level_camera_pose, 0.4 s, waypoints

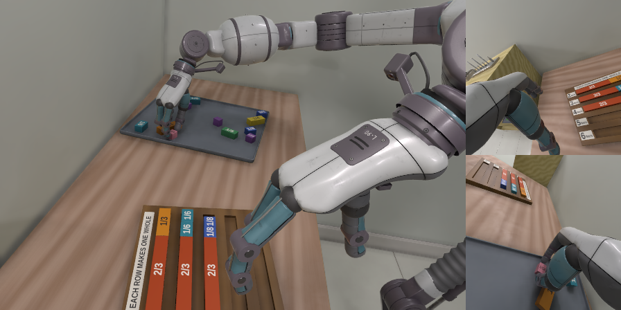R -119 509 959, 0 100 0, -50 0 -86, 15, tips 21 33 153, 23 82 155, 9 54 93. L 110 281 275, 0 100 0, 95 0 32, 119, tips 22 14 152, 30 -130 154, 6 -130 154. Base. Camera 543, 7 51 86, 99 -13 0
R470627490500600500450500414015t500500500i500500500m500500500 L527570319500600500595500532119t500500500i500500500m500500500 B500500500

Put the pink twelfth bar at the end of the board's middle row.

R470628490500600500450500414007t500504500i501495499 L528570319
